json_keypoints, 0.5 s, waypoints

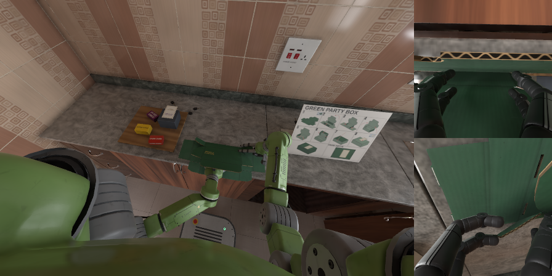R 542 -194 905, 25 12 -96, 2 99 12, 68, tips 18 21 114, 18 105 127, -18 94 135, -18 17 119. L 455 33 911, 92 0 -40, 0 100 0, 100, tips 19 59 147, 18 -57 146, -18 -58 147, -18 58 147. Base. Head 12 56. Camera 100 13 1645, 55 12 -83, 21 -98 0
{"right": {"points": [512.2, -208.3, 1020.5, 541.3, -238.1, 899.7, 542.8, -150.7, 910.6], "thumb": [18.2, 20.6, 113.6], "index": [18.4, 104.7, 127.2], "middle": [-18.4, 94.3, 135.4], "ring": [-18.4, 17.0, 119.4]}, "left": {"points": [344.5, 32.5, 958.2, 454.5, 92.8, 910.5, 454.7, -27.6, 910.6], "thumb": [18.7, 59.1, 146.5], "index": [18.4, -57.2, 146.4], "middle": [-18.4, -57.8, 146.6], "ring": [-18.4, 57.8, 146.6]}, "base": [0.0, 0.0, 0.000], "head": [0.211, 0.979]}

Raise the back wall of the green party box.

{"right": {"points": [573.2, -192.7, 1072.7, 603.4, -227.8, 952.9, 601.7, -137.1, 960.6], "thumb": [18.2, 20.5, 114.4], "index": [18.4, 107.6, 124.3], "middle": [-18.4, 95.1, 134.7], "ring": [-18.4, 16.8, 119.9]}, "left": {"points": [343.5, 33.8, 951.2, 452.8, 94.2, 901.9, 453.0, -25.9, 901.8], "thumb": [21.1, 53.3, 147.2], "index": [18.4, -62.3, 146.0], "middle": [-18.4, -57.7, 146.1], "ring": [-18.4, 57.7, 146.1]}, "base": [-0.1, 0.2, 0.001], "head": [0.208, 0.979]}
